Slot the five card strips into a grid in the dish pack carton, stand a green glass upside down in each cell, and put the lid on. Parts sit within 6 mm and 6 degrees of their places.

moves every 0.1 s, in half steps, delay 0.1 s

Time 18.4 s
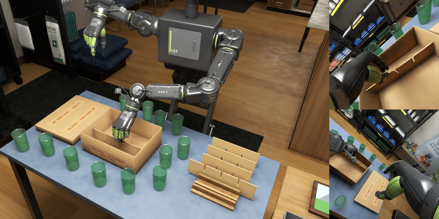C537 R434645553499600500462500407043t515507625i516586626m506544574r490540566l479539560e416621647 L462719490497600496555505583005t515463624i524443625m507443625r490460566l479461559e556664511

L520452497
L539454488
L574472474
L602490462501498499500t500506500i500494500m500494500
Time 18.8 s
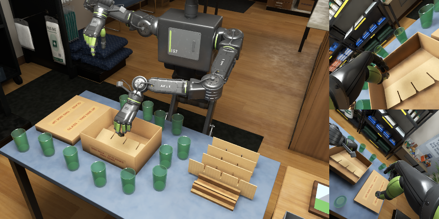C537 R433645554499600500462500407043t515507625i516586626m506544574r490540566l479539560e416621647 L466709488497600496555505583005t515463624i524443625m507443625r490460566l479461559e561658507

L618500454t500507500i500493500m500493500e594498476
L620502454500498500500e599496483
L619500456500498500500e596496492
L619502456e592494499
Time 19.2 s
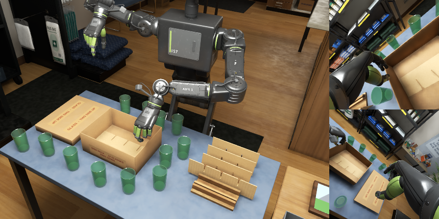C537 R434645553499600500462500407043t515507625i516586626m506544574r490540566l479539560e416621647 L489707478497600496554505584018t515469624i524437625m507437625r490460566l479461559e584657501

L619502456501498499500
L619502456500496500500
L618502454
L618502454500498500500e574486521
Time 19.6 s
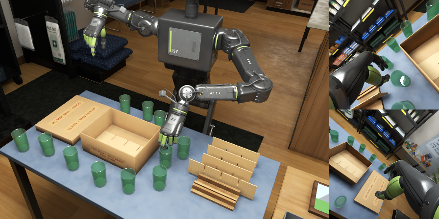C537 R434645553499600500462500407043t515507625i516586626m506544574r490540566l479539560e416621647 L518707467497600496552505585019t515470624i524436625m507436625r490460566l479461559e614655505

R503500506 L619502456
L619500456501498499500
L618502454
L618504454500498500500
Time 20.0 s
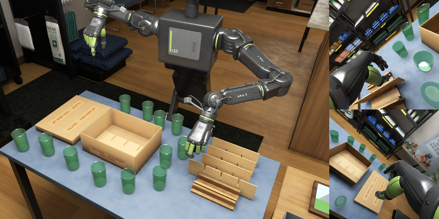C537 R434645553499600500462500407043t515507625i516586626m506544574r490540566l479539560e416621647 L544707456498600496551504586019t515470624i524436626m507436625r490460566l479461559e633651513

L616512456500496500500
L608522459
L584530469500498500500e504502504
L557530480e493506496
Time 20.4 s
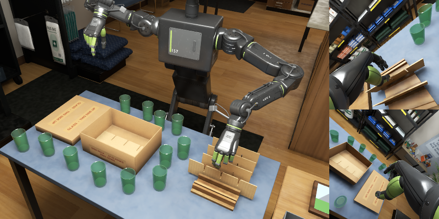C537 R434645553499600500462500407043t515507625i516586626m506544574r490540566l479539560e416621647 L568710446498600496549504587019t515470624i524436626m507436625r490460566l479461559e642650520

L531518491e483508486
hold
hold
hold
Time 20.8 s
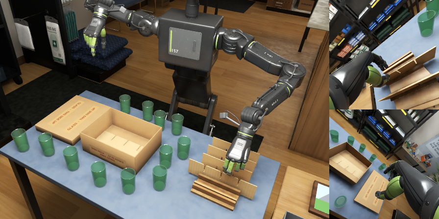C537 R434645553499600500462500407043t515507625i516586626m506544574r490540566l479539560e416621647 L573713443498600496549504587019t515470624i524436626m507436625r490460566l479461559e643650521

L500514503
L499528501499500501500t500495500i500505500m500505500
L499540501
L500544503499500501500t500495500i500506500
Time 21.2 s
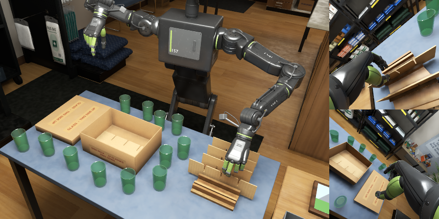C537 R434645553499600500462500407043t515507625i516586626m506544574r490540566l479539560e416621647 L572717443497600496549505587015t515468624i524438626m507438625r490460566l479461559e642651520

L500538503t500496500i500506500m500505500
L503526503t499496500i500506500m500505500
L503514503t499496500i500506500m500505500
Lt500496500i500505500m500505500
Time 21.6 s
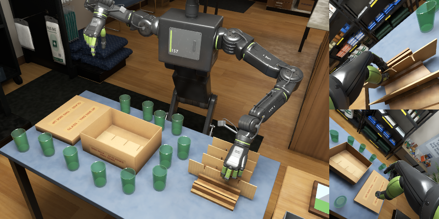C537 R434645553499600500462500407043t515507625i516586626m506544574r490540566l479539560e416621647 L572724443497600495549506587003t515463624i524445626m507445625r490460566l479461559e641654520

Lt500499500i500502499m500502500
L503502506t501495498i499503498m499501499r500500499
L503500506t501490496i498505498m499503498r500500497l500499498
L502494504t502486495i498506497m499504497l501500497
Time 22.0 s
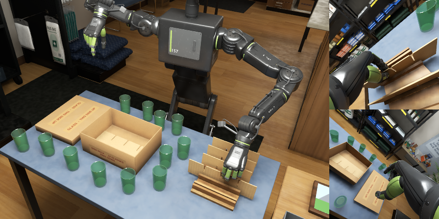C537 R434645553499600500462500407043t515507625i516586626m506544574r490540566l479539560e416621647 L572724443497600495549506587000t515462624i524447625m506446625r490460566l479461559e641654520

L500472503t501488495i498507497m500505497r500500497l501500497
L503448503t501488496r500500497l501500497
L503420503r500500497
L502400504r500500497l500500498
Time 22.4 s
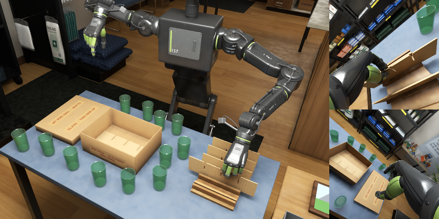C537 R434645553499600500462500407043t515507625i516586626m506544574r490540566l479539560e416621647 L572718443497600495549506587000t515460624i523447625m506447624r490460562l479461556e642652520

L495394509r500500497l500500498e485468481
L482404516500498500500
L451436534500496500500r500499497l500499498
L421474552500494500500
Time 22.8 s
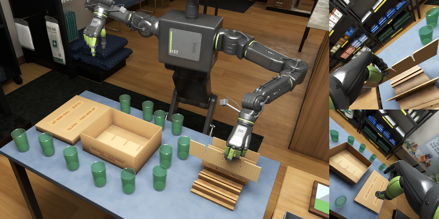C537 R434645553499600500462500407043t515507625i516586626m506544574r490540566l479539560e416621647 L569693445497600494548506587000t515460624i523447625m507447625r490460559l479461553e644644520

L404498563500492500500
L397504568500490500500
L396506569500492500500i499507498r499499499l500499499
L394506571501492501500
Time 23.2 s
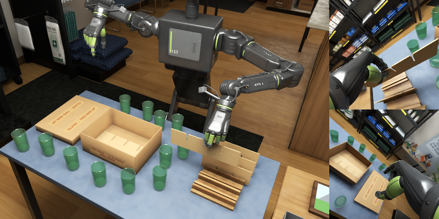C537 R434645553499600500462500407043t515507625i516586626m506544574r490540566l479539560e416621647 L550692457498600495543506590000t515460624i523447625m507447625r490459557l479460552e636645514

L396506572503492500500e391508446
L397506571501492499500r500498499l500499500
L397504568500492500500
L397508571501492501500
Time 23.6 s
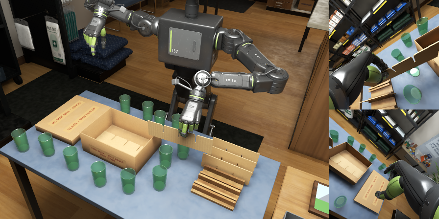C537 R434645553499600500462500407043t515507625i516586626m506544574r490540566l479539560e416621647 L523693474498600495537505593000t515460624i524448626m507446625r490458556l478458551e610648502

L396506572500492500500e365510480
L396506572500492500500e363508491
L394504571500492500500e361508504
L396504569500492500500
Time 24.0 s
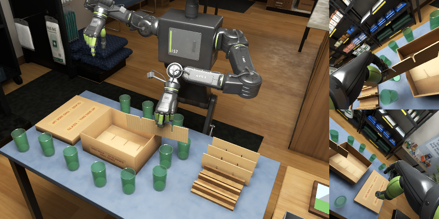C537 R434645553499600500462500407043t515507625i516586626m506544574r490540566l479539560e416621647 L503694487499600495532505595000t515460624i524448626m507446625r490457556l478458551e589649500

L397504571500492500500
L401504569501492501500
L421504557501494501500e403506538
L446502542500496500500e432500532
